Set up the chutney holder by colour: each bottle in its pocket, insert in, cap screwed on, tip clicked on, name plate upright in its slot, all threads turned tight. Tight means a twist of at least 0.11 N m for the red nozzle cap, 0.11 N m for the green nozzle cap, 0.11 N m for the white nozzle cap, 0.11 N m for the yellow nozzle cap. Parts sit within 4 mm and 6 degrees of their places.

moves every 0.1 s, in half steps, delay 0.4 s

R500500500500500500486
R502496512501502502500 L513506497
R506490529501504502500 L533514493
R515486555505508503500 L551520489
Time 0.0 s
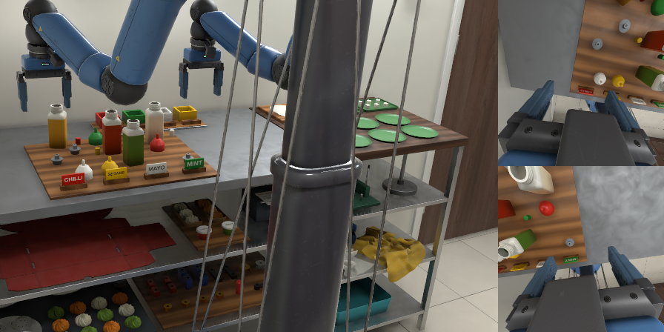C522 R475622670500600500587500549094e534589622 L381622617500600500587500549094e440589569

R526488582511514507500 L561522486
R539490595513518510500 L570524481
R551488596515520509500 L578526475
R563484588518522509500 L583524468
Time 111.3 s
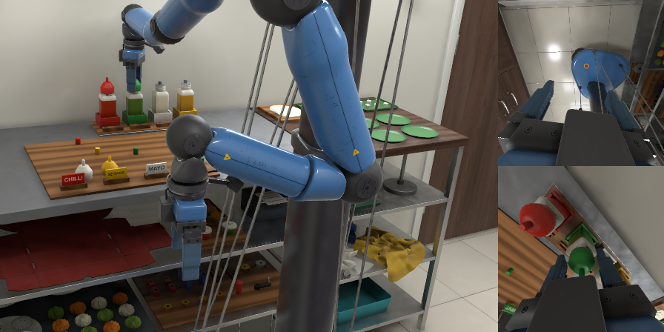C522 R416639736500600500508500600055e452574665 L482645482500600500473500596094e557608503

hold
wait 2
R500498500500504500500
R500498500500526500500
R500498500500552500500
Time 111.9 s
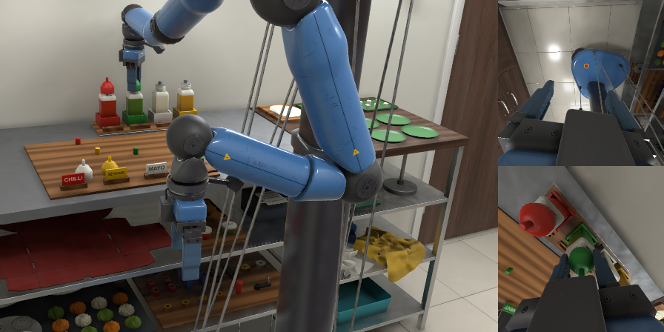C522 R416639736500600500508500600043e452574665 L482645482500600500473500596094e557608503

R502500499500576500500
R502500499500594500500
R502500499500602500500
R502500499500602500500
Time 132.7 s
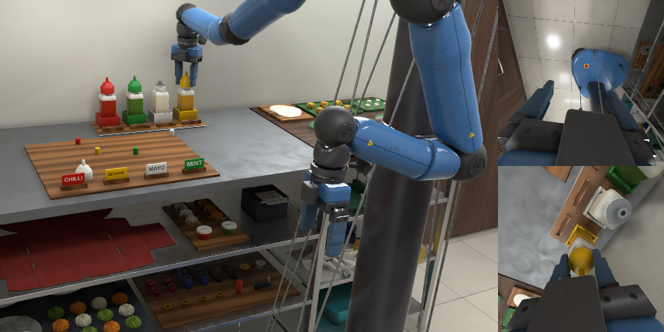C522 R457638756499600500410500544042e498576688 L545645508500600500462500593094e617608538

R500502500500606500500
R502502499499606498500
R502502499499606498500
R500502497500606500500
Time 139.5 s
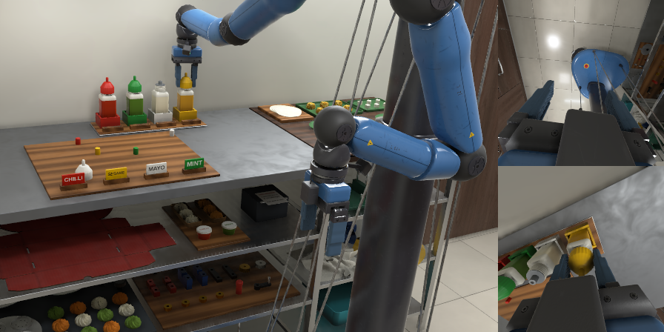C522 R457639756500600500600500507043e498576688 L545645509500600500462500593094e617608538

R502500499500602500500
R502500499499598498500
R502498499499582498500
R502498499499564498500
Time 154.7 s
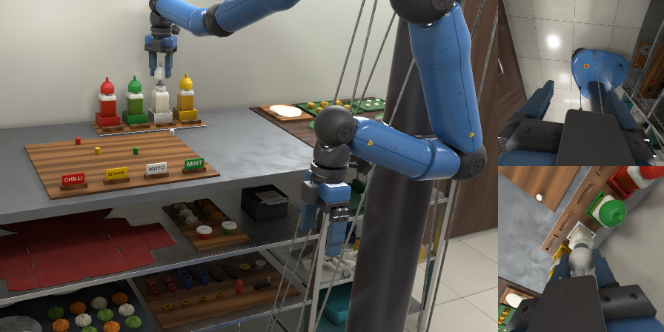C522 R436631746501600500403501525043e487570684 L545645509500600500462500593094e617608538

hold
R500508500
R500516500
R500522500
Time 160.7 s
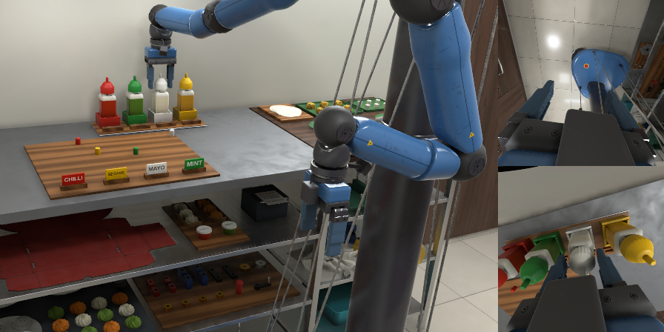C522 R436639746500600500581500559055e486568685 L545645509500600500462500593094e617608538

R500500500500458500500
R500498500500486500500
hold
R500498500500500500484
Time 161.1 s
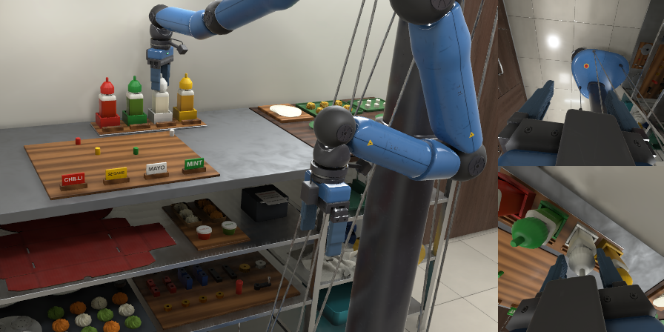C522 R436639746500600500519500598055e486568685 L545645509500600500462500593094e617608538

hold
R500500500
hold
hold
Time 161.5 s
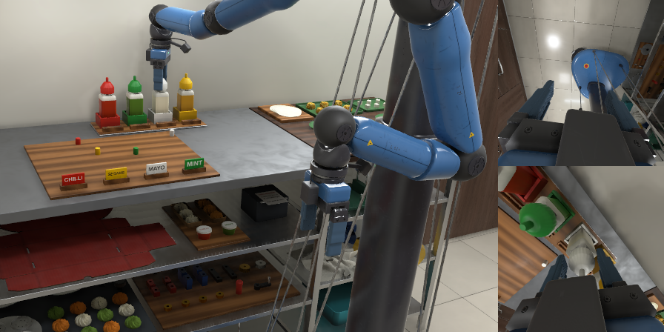C522 R436639746500600500507500600055e486568685 L545645509500600500462500593094e617608538

hold
R500500500500504500500
R500500500500526500500
R502500499500552500500
R502500499500578500500
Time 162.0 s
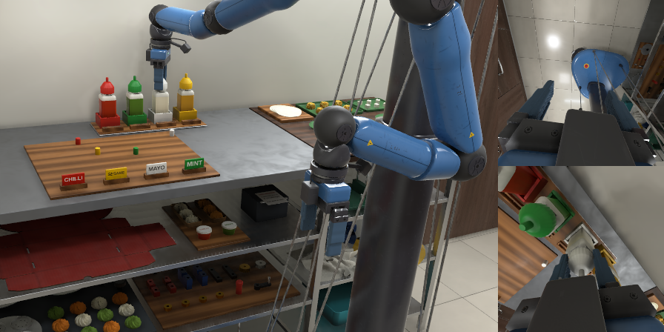C522 R436639746500600500507500600043e486568685 L545645509500600500462500593094e617608538

R500500500500594500500
R499500498500600500500
R500500497500602500500
R500500497500602500500
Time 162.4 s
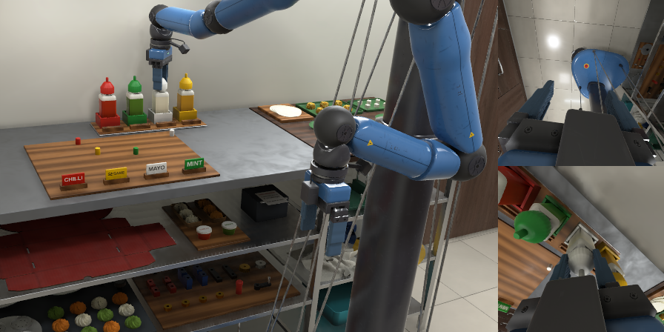C522 R436639746500600500534500594043e486569685 L545645509500600500462500593094e617608538

R502500499500602500500
R502500499498602501500
R499500498498602501500
R499500498500602500500
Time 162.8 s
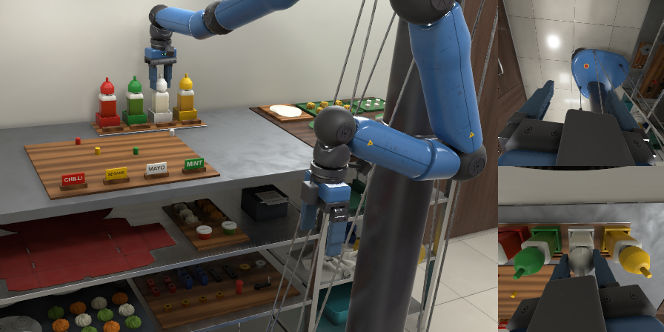C522 R436639746500600501590500544043e486569684 L545645509500600500462500593094e617608538

R499500498500602500500
R499500498498602501500
R499500498498598501500
R500500500500584500500
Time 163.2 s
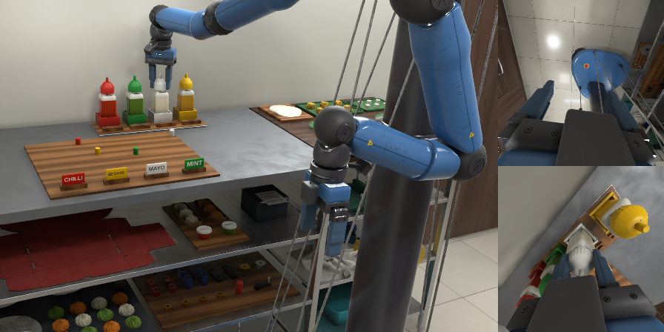C522 R436640746500600500595500468043e486568685 L545645509500600500462500593094e617608538

R500500500500566500500
R500500500500538500500
hold
hold
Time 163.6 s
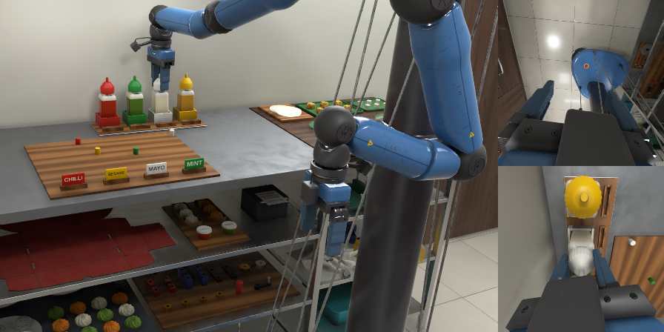C522 R436640746500600500548500412043e486568685 L545645509500600500462500593094e617608538

R499498498498500501513
hold
hold
R502500499
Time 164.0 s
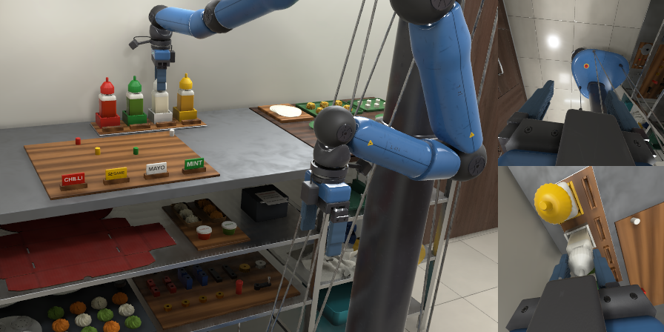C522 R436640746500600500526500404043e486567685 L545645509500600500462500593094e617608538

R502500499500492500500
R502500499500460500500
R500500500500424500500
R501500502500402500500
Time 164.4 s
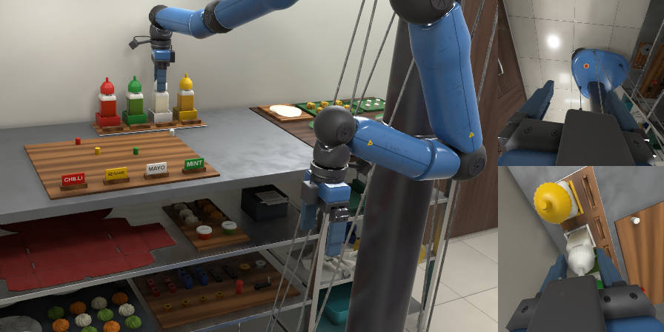C522 R436640746500600500526500403056e486567685 L545645509500600500462500593094e617608538

R500498500500394500500
R500498500500392500500
R500500500500390500500
R500500500500390500500
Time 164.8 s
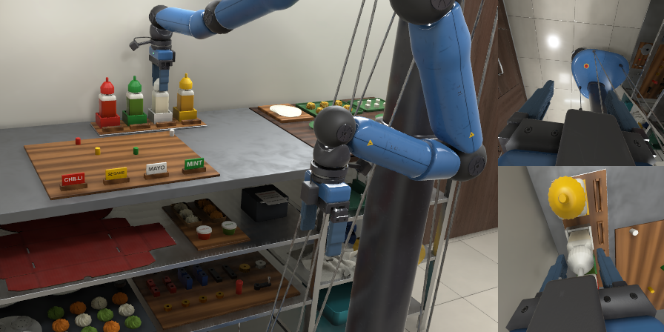C522 R436640746500600500562500421056e486567685 L545645509500600500462500593094e617608538

R500498500500390500500
R500498500500392500500
R502500499500392500500
R502500499500392500500
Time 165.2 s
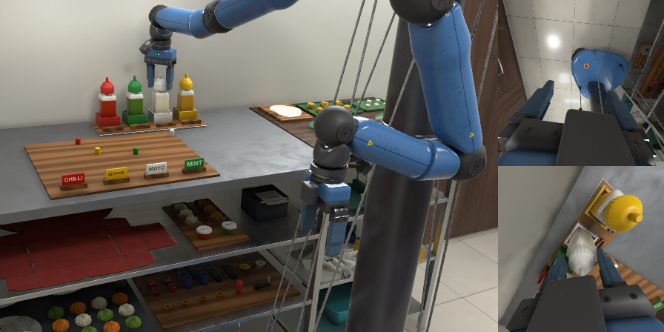C522 R436640746500600500600500492056e486567685 L545645509500600500462500593094e617608538

R500500500500392500500
R500498500500396500500
R500498500500410500500
R500500500500446500500
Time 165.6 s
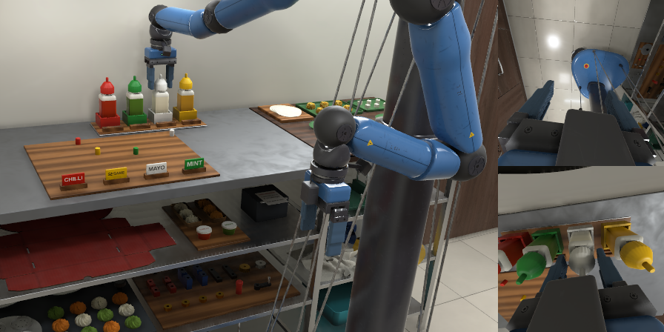C522 R436640746500600500573500568056e486568685 L545645509500600500462500593094e617608538

R500500500500482500500
hold
R500500500500500500484
hold
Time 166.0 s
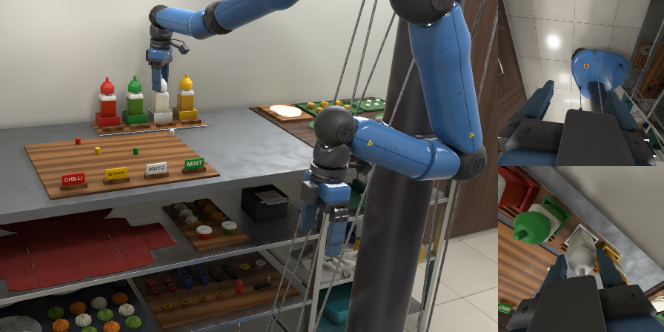C522 R436640746500600500511500599056e486568685 L545645509500600500462500593094e617608538

R500498500
hold
hold
hold
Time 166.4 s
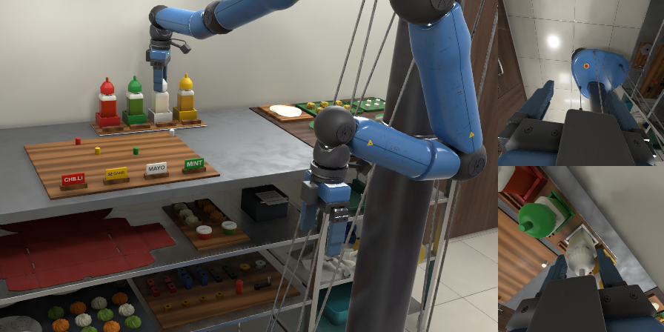C522 R436640746500600500507500600056e486568685 L545645509500600500462500593094e617608538

R502500499500504500497
R502500499500526500497
R500500500500552500497
R500500500500576500500
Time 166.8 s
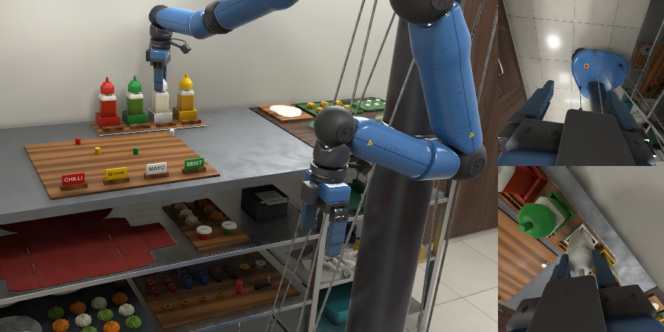C522 R436640746500600500507500600043e486568685 L545645509500600500462500593094e617608538

R502500499500594500500
R502500499500600500500
R500500500500602500500
R500500500500602500500
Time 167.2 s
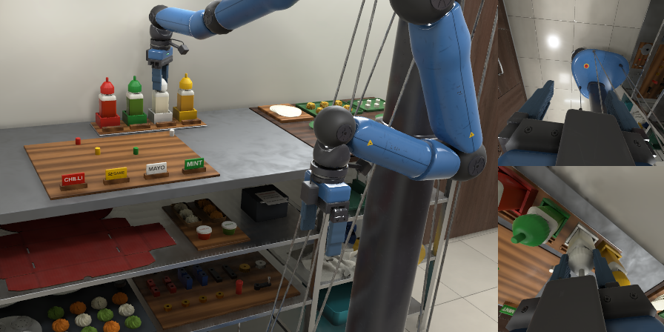C522 R436640746500600500542500591043e486568685 L545645509500600500462500593094e617608538

R500500497500602500500
R500500497500602500500
R499500498500602500500
R499498498498602501500
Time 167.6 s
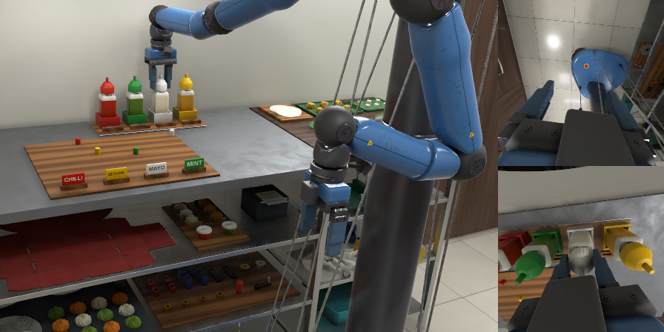C522 R436640746500600500593500536042e486568685 L545645509500600500462500593094e617608538

R499498498498602501500
R500500500500602500500
R500500500500600500500
R499498498500586500506
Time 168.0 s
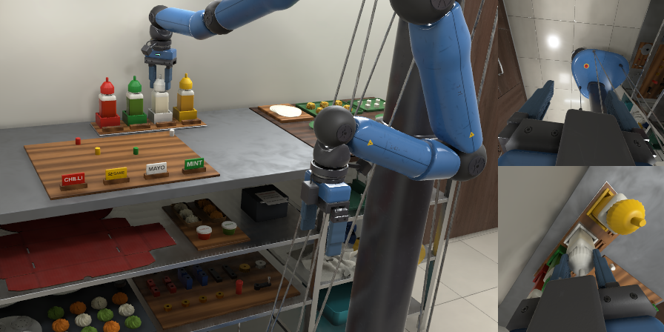C522 R436640746500600500592500460043e486568685 L545645509500600500462500593094e617608538

R502498499500568500500
R502498499500538500500
hold
hold
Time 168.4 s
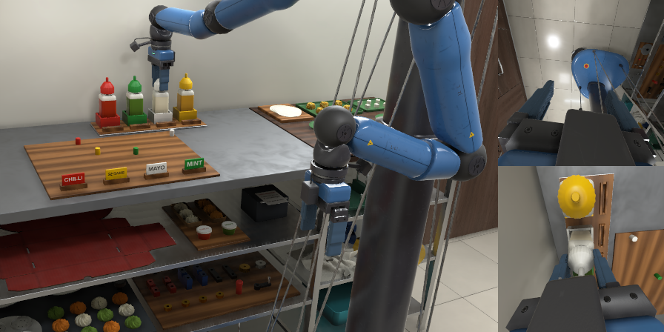C522 R436640746500600500542500409043e486568685 L545645509500600500462500593094e617608538

hold
hold
R502500499500492500500
R504500499500482500516
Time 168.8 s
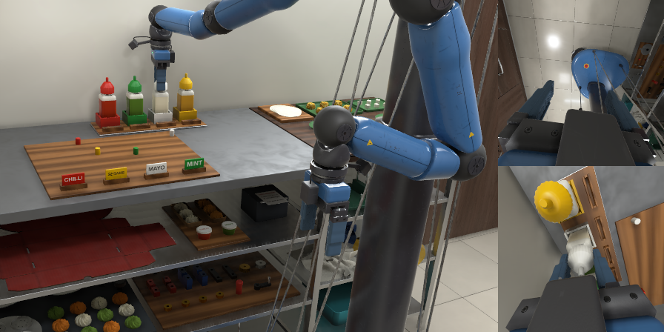C522 R436640746500600500527500404043e486568685 L545645509500600500462500593094e617608538

R503500500499486498500
hold
R500500500500498500500
hold
hold
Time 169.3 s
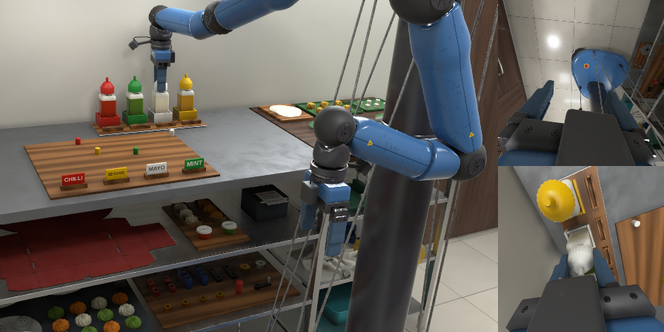C522 R436640746500600500535500406043e486567685 L545645508500600500462500593094e617608538

R502496499
R502480499
R500460497500496500500
R501436489502478499500
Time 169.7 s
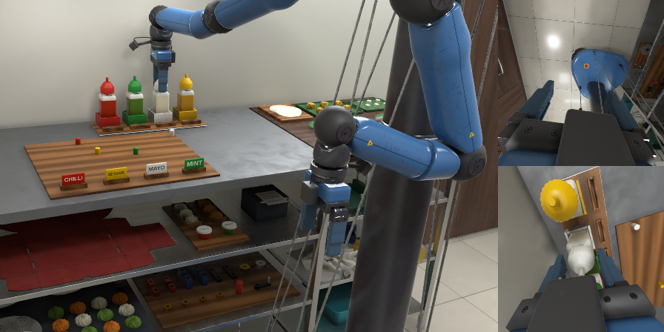C522 R436640746500600500536500407059e486568685 L545645509500600500462500593094e617608538

R504426473502460496500
R509442454502446496500
R513468440503436495476
R520500437505430493500
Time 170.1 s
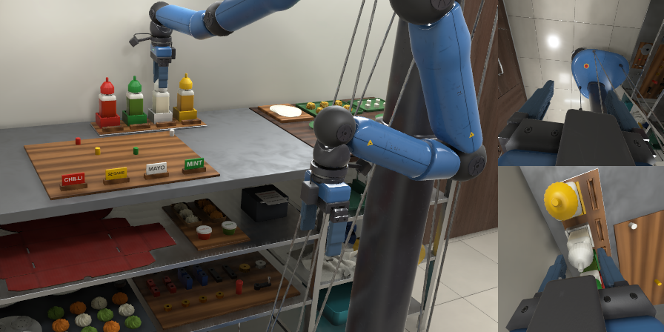C522 R436634745500600500539500408059e487572683 L545645509500600500462500593094e617608538

R523524437506424495500
R525540443506420495500
R525548448505420496500
R524552454506420498500
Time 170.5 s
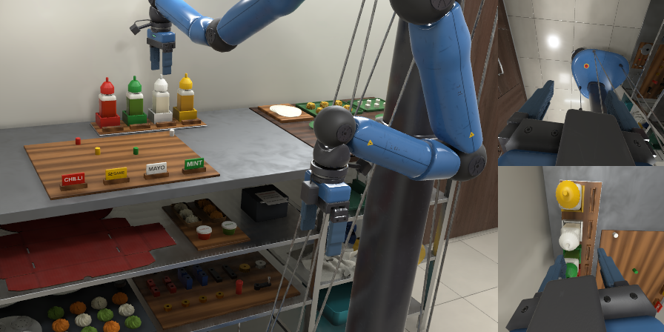C522 R439623735502600504574501433059e490585674 L545645509500600500462500593094e617608538

R524556460507420499500
R523562462507420499500
R522568464506420501500
R517576468506426501500
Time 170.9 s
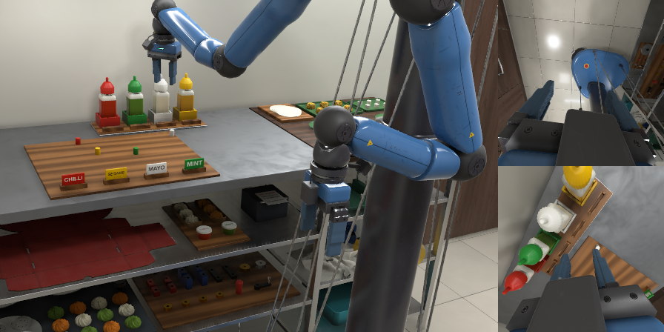C522 R444632723501600510599501487035e499599661 L545645509500600500462500593094e617608538

R515578474504436502500
R509564485503456503500
R503544495501476502500
R502522499500490500500
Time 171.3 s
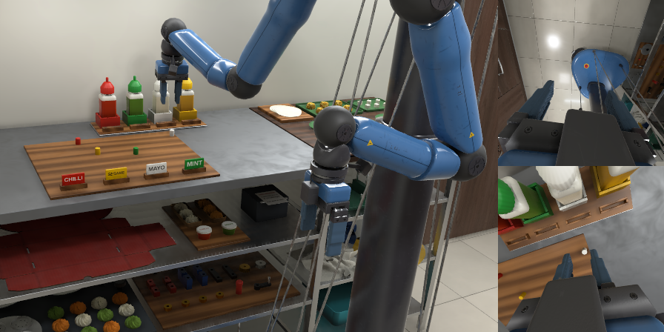C522 R449647715493599513589500546035e509608651 L545645508500600500462500593094e617608538

R500506500
hold
hold
hold
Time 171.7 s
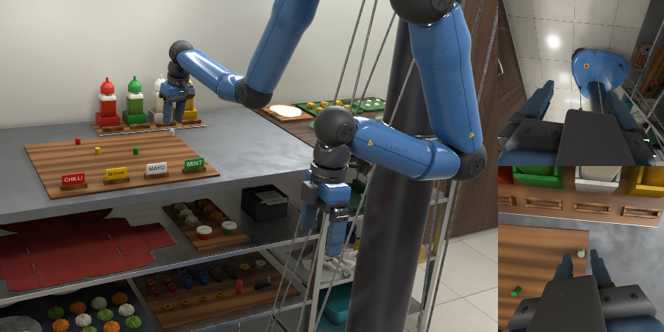C522 R451659712488599512572500569035e513610647 L545645509500600500462500593094e617608538

hold
R500510500
R499520498
R499526498
R500526500
